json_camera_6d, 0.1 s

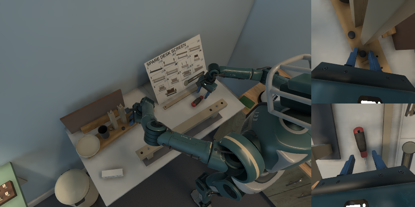R 295 -60 1383, -14 61 78, -70 -62 36, 52. L -147 101 1304, -50 48 72, -9 -86 51, 32. Base. Camera 1220, 0 -51 -86
{"right": {"position": [0.295, -0.060, 1.383], "rotation": [-0.702, 0.493, -0.514, -0.698, -0.619, 0.360], "gripper": 0.052}, "left": {"position": [-0.147, 0.101, 1.304], "rotation": [-0.863, -0.186, -0.470, -0.093, -0.855, 0.510], "gripper": 0.032}, "base": [0.000, 0.000, 0.000]}

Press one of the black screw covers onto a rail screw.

{"right": {"position": [0.295, -0.060, 1.383], "rotation": [-0.703, 0.493, -0.513, -0.698, -0.620, 0.360], "gripper": 0.052}, "left": {"position": [-0.147, 0.101, 1.304], "rotation": [-0.863, -0.186, -0.470, -0.093, -0.855, 0.509], "gripper": 0.000}, "base": [0.000, 0.000, 0.000]}
